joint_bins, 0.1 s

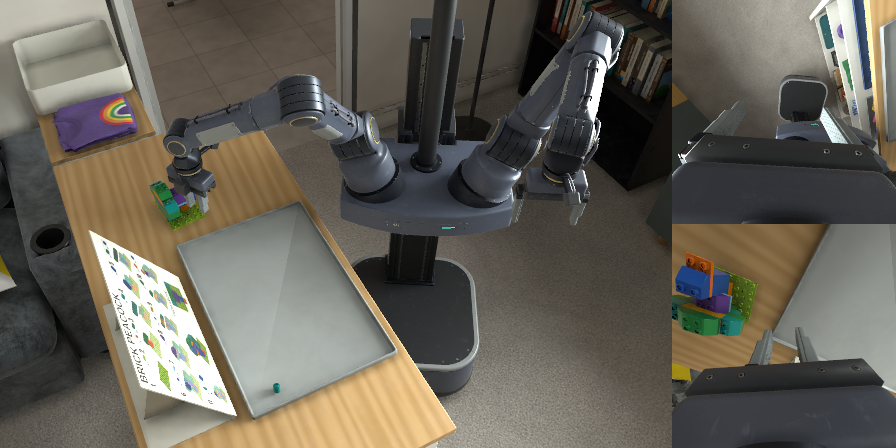R joints 1 35 -89 96 37 64 112, 236 -584 134, 0 -1 -100, 45 89 -1, 32. L joints -13 5 2 94 -20 87 17, 387 219 310, 0 0 -100, 0 -100 0, 110. Torso joints 542. Base. Camera 1352 -136 1348, -66 -6 -75, -7 100 -1

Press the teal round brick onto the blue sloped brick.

118 130 130 130 126 125 125 75 128 128 128 128 128 128 128 255 128 128 128 128
